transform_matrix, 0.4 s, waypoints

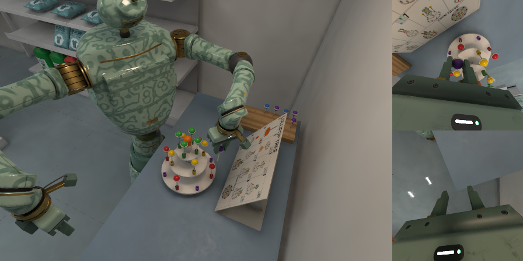R 498 -428 304, 0 2 -100, 92 40 1, 45. L 518 103 251, -11 -2 -99, -20 -98 4, 26. Base. Camera 856 -257 892, -54 39 -74, 58 81 1
right matrix: -0.396 0.918 0.000 0.498 0.918 0.396 0.015 -0.428 0.014 0.006 -1.000 0.304; gripper: 0.045
left matrix: 0.975 -0.197 -0.106 0.518 -0.200 -0.980 -0.020 0.103 -0.099 0.041 -0.994 0.251; gripper: 0.026
base: 0.000 0.000 0.000

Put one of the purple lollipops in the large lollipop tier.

right matrix: -0.396 0.918 0.000 0.498 0.918 0.396 0.016 -0.428 0.015 0.006 -1.000 0.304
left matrix: 0.963 -0.253 -0.090 0.528 -0.257 -0.966 -0.035 0.014 -0.078 0.056 -0.995 0.210; gripper: 0.023
